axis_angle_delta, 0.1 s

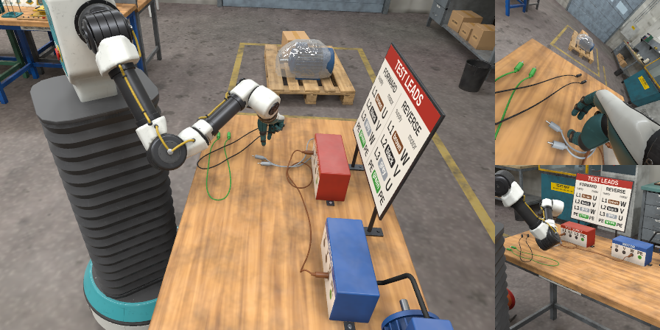R 433 -301 88, 0 0 -100, 73 68 0, 26, tips 15 26 124, 24 67 125, 6 68 125, -10 40 66, -21 39 60. Base. Camera -173 -1166 780, 42 67 -61, 86 -51 2

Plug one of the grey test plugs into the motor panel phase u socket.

position: -0.1 0.1 -0.5; rotation: 0.10 0.04 -0.99 0.5; thumb: 0.0 0.0 0.1; index: 0.0 0.0 0.0; middle: 0.0 0.1 0.1; ring: 0.0 0.0 0.0; little: 0.0 -0.1 0.0
base: 0.0 0.0 0.0
